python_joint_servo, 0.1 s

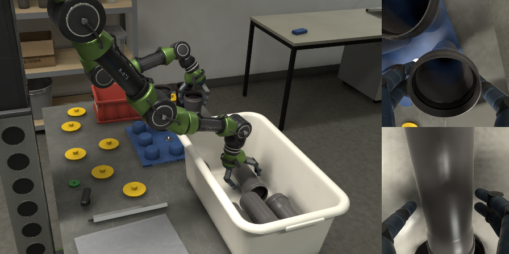R joints -8 29 44 0 -83 12, 656 -161 58, 49 -7 -87, 87 -4 50, 87, tips 0 -53 146, 12 51 147, -12 51 146. L joints 9 13 89 25 -72 139, 601 259 192, -1 1 -100, 86 -50 -1, 76, tips 0 46 145, 12 -48 146, -12 -47 147. Torso joints 715. Base. Camera -37 -1298 1038, 32 80 -50, 93 -35 4
right.servo_j([-0.136, 0.502, 0.763, 0.002, -1.442, 0.210])
right.gripper.move(0.087)
right.move_thumb(0.000, -0.053, 0.146)
right.move_index(0.012, 0.051, 0.147)
right.move_middle(-0.012, 0.051, 0.146)
left.servo_j([0.155, 0.229, 1.557, 0.435, -1.248, 2.434])
left.gripper.move(0.076)
left.move_thumb(0.000, 0.046, 0.145)
left.move_index(0.012, -0.048, 0.146)
left.move_middle(-0.012, -0.047, 0.147)
torso.move(0.715)
base.move(0.000, 0.000, 0.000)

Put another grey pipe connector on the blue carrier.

right.servo_j([-0.136, 0.501, 0.765, 0.002, -1.443, 0.210])
right.gripper.move(0.068)
right.move_thumb(0.000, -0.042, 0.146)
right.move_index(0.012, 0.040, 0.147)
right.move_middle(-0.012, 0.039, 0.146)
left.servo_j([0.155, 0.230, 1.577, 0.433, -1.265, 2.442])
left.gripper.move(0.080)
left.move_thumb(0.000, 0.049, 0.145)
left.move_index(0.012, -0.050, 0.146)
left.move_middle(-0.012, -0.049, 0.147)
